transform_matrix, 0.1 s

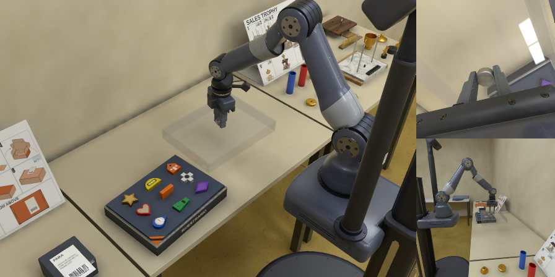R 523 71 172, 0 -1 -100, -96 28 0, 29. Base. Camera -380 1050 1232, 53 -54 -65, -70 -71 2
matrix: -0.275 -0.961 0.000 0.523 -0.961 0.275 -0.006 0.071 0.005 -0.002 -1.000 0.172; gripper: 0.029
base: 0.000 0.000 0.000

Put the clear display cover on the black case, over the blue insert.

matrix: -0.243 -0.970 0.000 0.513 -0.970 0.243 -0.002 0.133 0.002 0.000 -1.000 0.174; gripper: 0.000
